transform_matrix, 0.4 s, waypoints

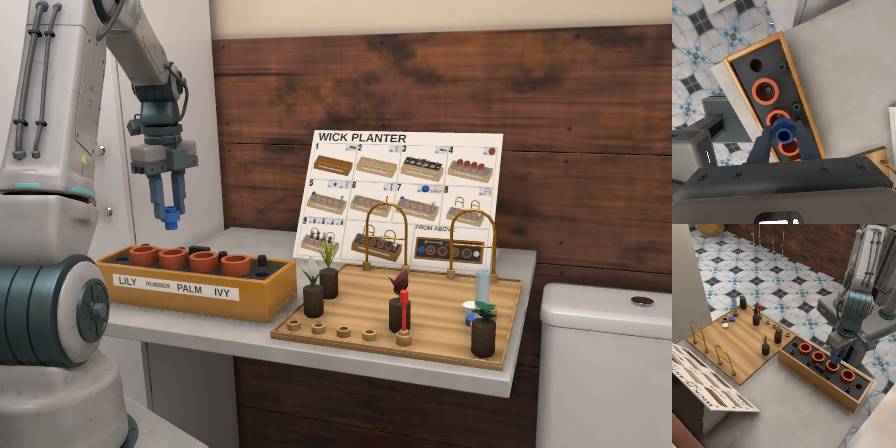R 439 330 167, 0 0 -100, 100 8 0, 33. Camera -190 -641 427, 72 65 -25, 67 -75 -2
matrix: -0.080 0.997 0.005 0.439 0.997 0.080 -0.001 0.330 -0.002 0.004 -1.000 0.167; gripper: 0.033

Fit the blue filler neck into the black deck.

matrix: -0.191 0.982 0.006 0.395 0.982 0.191 0.003 0.410 0.002 0.007 -1.000 0.139; gripper: 0.000
